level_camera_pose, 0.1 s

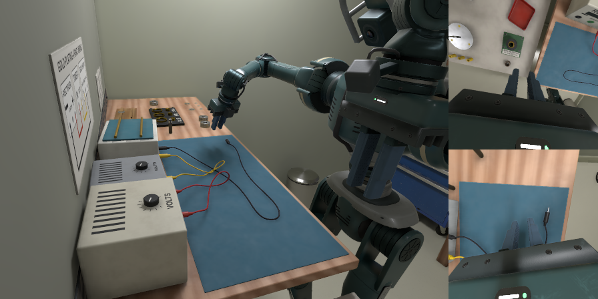R -11 366 1033, -25 92 31, 80 2 60, 20. L 190 179 312, -9 100 -3, -34 0 94, 20. Base. Camera 453, 2 41 91, 100 -5 0
R497592508475592531580502560020 L548545328491600497466500594020 B500500500

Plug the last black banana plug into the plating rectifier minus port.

R503593512480591536588501547020
